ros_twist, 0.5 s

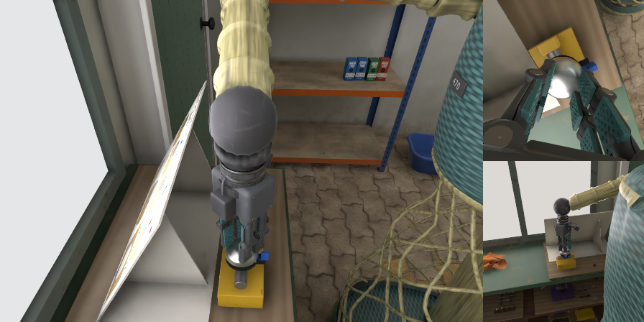R 547 268 139, 1 0 -100, -82 58 -1, 30. Camera 482 617 580, 15 -78 -61, -98 -19 0

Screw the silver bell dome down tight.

twist: {linear: {x: -0.001, y: 0.000, z: -0.016}, angular: {x: 0.00, y: 0.00, z: -0.33}}
gripper: {position: 0.030}
